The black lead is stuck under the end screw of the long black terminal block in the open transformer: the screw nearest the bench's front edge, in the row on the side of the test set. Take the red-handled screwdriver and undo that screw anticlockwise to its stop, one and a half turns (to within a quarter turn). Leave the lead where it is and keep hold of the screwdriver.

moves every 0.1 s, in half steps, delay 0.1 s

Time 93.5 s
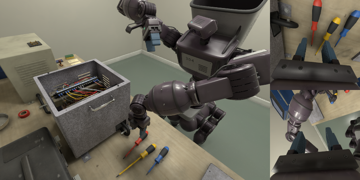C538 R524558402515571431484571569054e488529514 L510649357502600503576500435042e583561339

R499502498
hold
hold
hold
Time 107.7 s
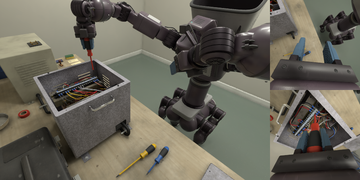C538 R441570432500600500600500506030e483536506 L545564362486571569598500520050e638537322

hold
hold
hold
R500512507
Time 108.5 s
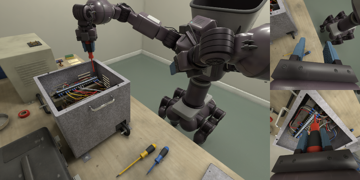C538 R441576435500600500600500506030e483539509 L545564362486571569598500520050e638537322

hold
R500500500
hold
hold
R499508498
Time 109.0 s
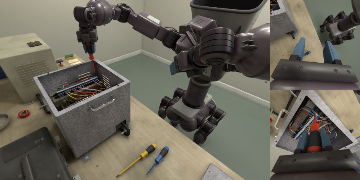C538 R441577436500600500600500506030e483539510 L545564362486571569598500520050e638537322

R499516496e500498497
R499520496
R500518497
R500516500
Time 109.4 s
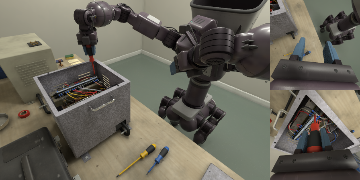C538 R441580435500600500600500506030e483539510 L545564362486571569598500520050e638536322

R498512501
R500510500
R501510502
R500518500
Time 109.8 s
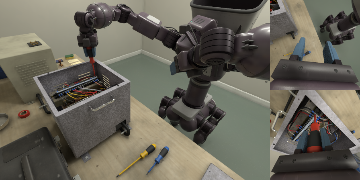C538 R441582435499600500600501506030e483540510 L545564362486571569598500520050e638536322

R500526500
R498532501
R498538501
R496540501
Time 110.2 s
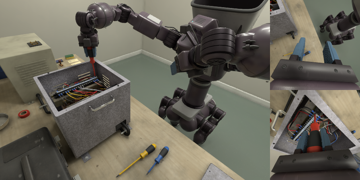C538 R442582435499600499600501506030e483540510 L546564362486571569598500520050e638536322

hold
hold
hold
R495544506498486497500
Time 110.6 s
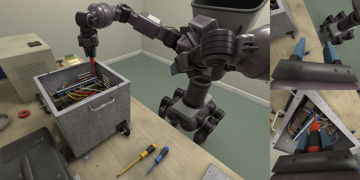C538 R442582435499600500600501506030e482540509 L546564362486571569598500521050e638537322

R496548508495470496500
R495552506496462495500
R495554504499460496500
R494556502501460494500
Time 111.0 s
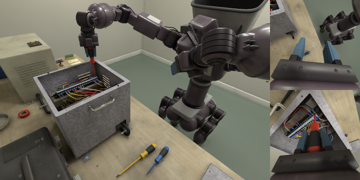C538 R442582435499600497596502529030e482541511 L546564362486571569598500520050e638537322

R494556502501460494500
R494556502502460496500e495514504
R494558502502460496500e498508504
R495558504502458496500e496512505
